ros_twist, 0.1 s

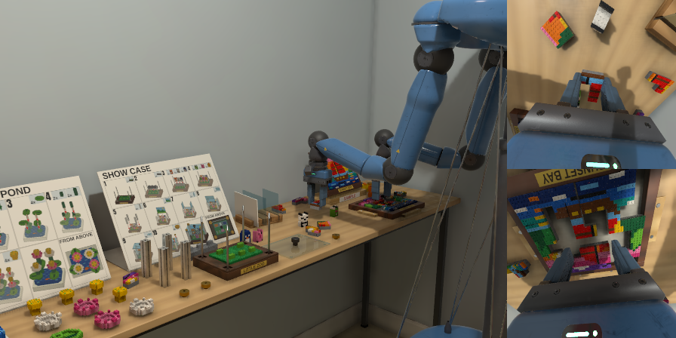R 420 -66 52, 0 0 -100, -1 100 0, 71. L 491 242 69, 0 0 -100, 99 13 0, 39. Base. Camera -747 1731 603, 71 -67 -21, -69 -73 0

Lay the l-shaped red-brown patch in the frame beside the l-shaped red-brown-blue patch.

right_twist: {linear: {x: -0.062, y: -0.121, z: 0.034}, angular: {x: 0.00, y: 0.00, z: 0.00}}
right_gripper: {position: 0.071}
left_twist: {linear: {x: -0.080, y: -0.196, z: 0.046}, angular: {x: 0.00, y: -0.02, z: 0.95}}
left_gripper: {position: 0.031}
cmd_vel: {linear: {x: 0.000, y: 0.000}, angular: {z: 0.00}}
